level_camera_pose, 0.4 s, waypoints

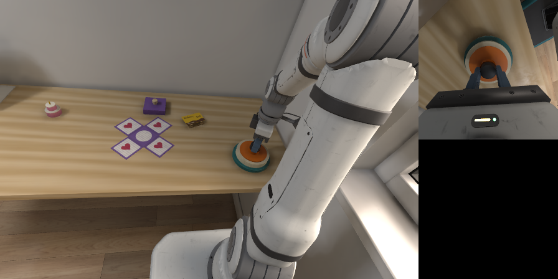R 240 509 499, 0 100 1, -34 0 -94, 35. Camera 579, 10 71 70, 99 -14 0
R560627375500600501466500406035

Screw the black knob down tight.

R560628375500600501450500413025
